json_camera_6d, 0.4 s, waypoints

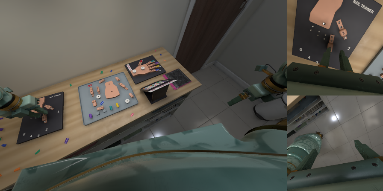R 476 26 464, 0 49 87, 98 -18 10, 110. L -539 96 503, -1 49 87, 86 -45 26, 26. Base. Camera 548, 0 -49 -87
{"right": {"position": [0.476, 0.026, 0.464], "rotation": [-0.207, -0.851, 0.483, 0.978, -0.180, 0.103], "gripper": 0.110}, "left": {"position": [-0.539, 0.096, 0.503], "rotation": [-0.515, -0.747, 0.420, 0.857, -0.446, 0.258], "gripper": 0.026}, "base": [0.000, 0.000, 0.000]}

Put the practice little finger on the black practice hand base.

{"right": {"position": [0.477, 0.026, 0.464], "rotation": [-0.207, -0.851, 0.483, 0.978, -0.180, 0.104], "gripper": 0.110}, "left": {"position": [-0.429, 0.022, 0.540], "rotation": [-0.475, -0.767, 0.432, 0.880, -0.411, 0.238], "gripper": 0.026}, "base": [0.000, 0.000, 0.000]}
